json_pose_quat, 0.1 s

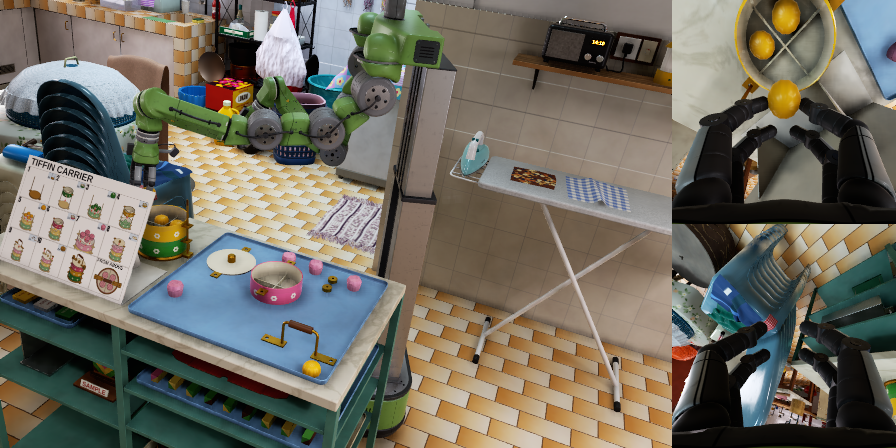R 516 -266 992, 52 -9 -85, -39 86 -33, 35, tips 18 -26 147, 18 25 146, -18 25 146, -18 -26 146. L 711 295 1018, 14 6 -99, -38 93 0, 31, tips 18 23 146, 18 -24 147, -18 -16 145, -18 15 145. Base. Camera 255 1835 1761, -6 -89 -46, -99 1 11
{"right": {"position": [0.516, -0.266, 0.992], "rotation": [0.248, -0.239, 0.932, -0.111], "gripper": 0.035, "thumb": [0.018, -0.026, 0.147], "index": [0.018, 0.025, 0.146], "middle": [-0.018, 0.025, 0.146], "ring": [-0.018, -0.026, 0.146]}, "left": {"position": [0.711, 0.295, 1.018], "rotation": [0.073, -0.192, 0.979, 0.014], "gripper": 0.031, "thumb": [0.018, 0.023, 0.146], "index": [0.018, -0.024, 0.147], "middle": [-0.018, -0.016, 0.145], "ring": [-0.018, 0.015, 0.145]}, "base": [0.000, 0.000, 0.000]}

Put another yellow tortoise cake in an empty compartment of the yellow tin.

{"right": {"position": [0.517, -0.266, 0.992], "rotation": [0.247, -0.239, 0.933, -0.111], "gripper": 0.036, "index": [0.018, 0.026, 0.146], "middle": [-0.018, 0.026, 0.146]}, "left": {"position": [0.712, 0.295, 0.969], "rotation": [0.075, -0.192, 0.978, 0.012], "gripper": 0.016, "thumb": [0.018, 0.017, 0.145], "index": [0.018, -0.015, 0.145]}}
